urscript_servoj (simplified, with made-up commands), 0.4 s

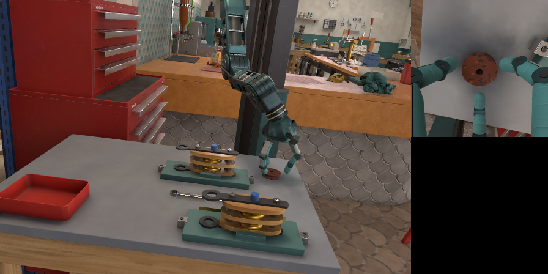R joints -86 23 70 36 -75 114, 50 466 884, 0 0 -100, 85 -52 0, 65, tips 0 -43 152, 35 20 153, -35 20 152. Torso joints 801. Base. Camera 544 1287 1277, -29 -90 -33, -96 28 10
servoj([-1.5005, 0.4073, 1.2162, 0.6305, -1.3161, 1.9838])
rq_move(142)
set_thumb([0.000, -0.043, 0.152])
set_index([0.035, 0.020, 0.153])
set_middle([-0.035, 0.020, 0.152])
set_torso([0.801])
set_base([0.000, 0.000, 0.0000])

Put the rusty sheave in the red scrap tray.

servoj([-1.5014, 0.4138, 1.1297, 0.6444, -1.2514, 1.9346])
rq_move(134)
set_thumb([0.000, -0.044, 0.153])
set_index([0.038, 0.022, 0.153])
set_middle([-0.038, 0.022, 0.153])
set_base([0.000, 0.000, 0.0002])
